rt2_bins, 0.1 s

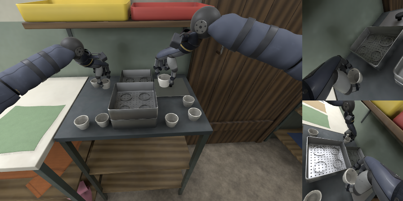R 586 -51 154, 0 0 -100, 67 75 0, 28, tips 15 17 124, 15 74 126, 6 44 64, -10 42 57, -22 41 52. L 705 228 64, 1 0 -100, -96 29 -1, 27, tips 15 -17 124, 15 -73 126, 6 -45 64, -10 -43 57, -22 -41 52. Base. Head 0 40. Camera 135 0 417, 77 0 -64, 0 -100 0

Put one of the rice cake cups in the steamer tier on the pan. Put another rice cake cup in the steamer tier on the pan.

0 128 139 129 128 128 128 222 128 128 128 128 128 128 128 128 128 128 128 128 128 128 128 120 130 131 127 128 123 223 128 128 128 128 128 128 128 128 128 128 128 128 128 128 128 128 128 128 128 128
